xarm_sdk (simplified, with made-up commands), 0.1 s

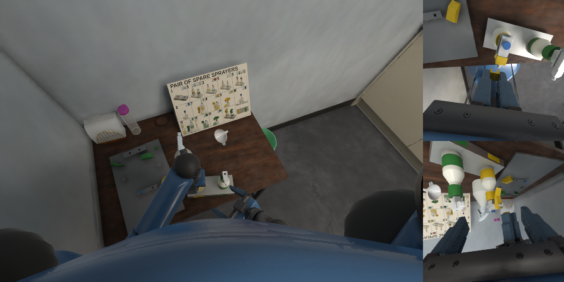R 250 -70 236, 59 58 -56, -70 71 0, 94. L 311 42 225, 0 0 -100, 2 -100 0, 15. Base. Camera 95 -7 990, 47 -5 -88, -10 -100 0
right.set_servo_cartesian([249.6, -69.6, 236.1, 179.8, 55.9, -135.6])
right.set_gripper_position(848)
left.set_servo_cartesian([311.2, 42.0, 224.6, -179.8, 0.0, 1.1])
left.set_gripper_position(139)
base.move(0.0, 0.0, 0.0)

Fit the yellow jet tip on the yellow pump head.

right.set_servo_cartesian([249.4, -69.1, 236.2, 179.8, 55.9, -135.6])
left.set_servo_cartesian([312.4, 32.8, 225.3, -179.8, 0.0, -1.4])
left.set_gripper_position(85)
base.move(-0.2, 0.1, 0.0)
